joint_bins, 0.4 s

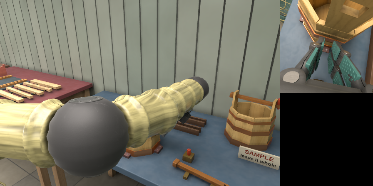R joints 104 59 66 86 131 79 -92, 764 -375 118, -18 50 -85, 94 34 0, 19. Torso joints 592. Camera 273 -903 563, 54 75 -37, 80 -59 -3

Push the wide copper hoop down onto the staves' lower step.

127 127 127 130 126 126 130 44 128
